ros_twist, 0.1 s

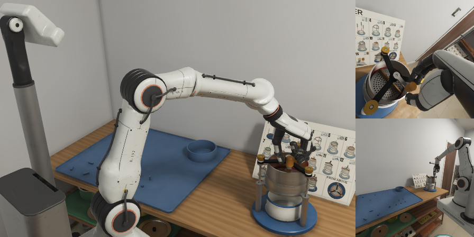R 674 -198 298, -1 0 -100, 76 -65 -1, 40, tips 21 36 177, 33 97 178, 9 97 177, -14 57 94, -30 56 85. Base. Camera -442 -795 1036, 63 65 -42, 71 -71 -4

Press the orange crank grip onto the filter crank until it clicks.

twist: {linear: {x: 0.000, y: 0.000, z: 0.000}, angular: {x: 0.00, y: 0.00, z: 0.00}}
gripper: {position: 0.040}
thumb: {thumb_x: 0.000, thumb_y: 0.000, thumb_z: 0.000}
index: {index_x: 0.000, index_y: 0.000, index_z: 0.000}
middle: {middle_x: 0.000, middle_y: 0.000, middle_z: 0.000}
ring: {ring_x: 0.000, ring_y: 0.000, ring_z: 0.000}
little: {little_x: 0.000, little_y: 0.000, little_z: 0.000}
cmd_vel: {linear: {x: 0.000, y: 0.000}, angular: {z: 0.00}}
